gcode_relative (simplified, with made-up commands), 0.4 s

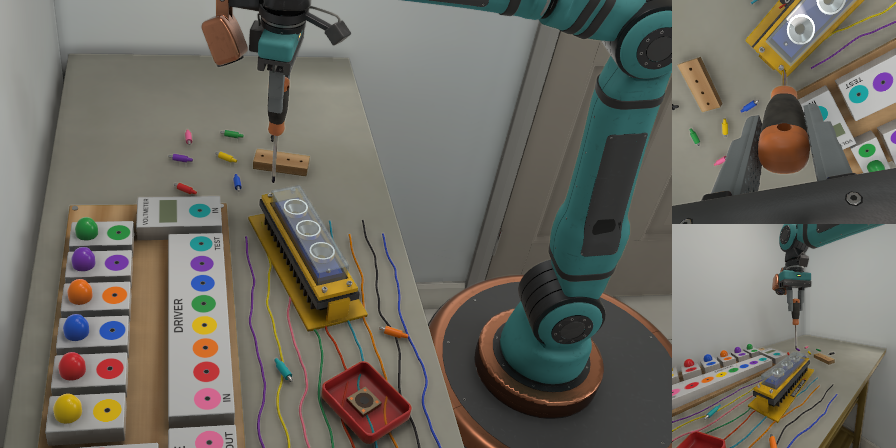R 640 -11 258, 0 0 -100, 28 96 0, 32. Camera 772 1084 971, -17 -74 -65, -99 13 10

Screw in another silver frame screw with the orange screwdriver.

G91 G1 X-24.3 Y85.7 Z6.8 A-0.2 B0.0 C16.8 S22.7
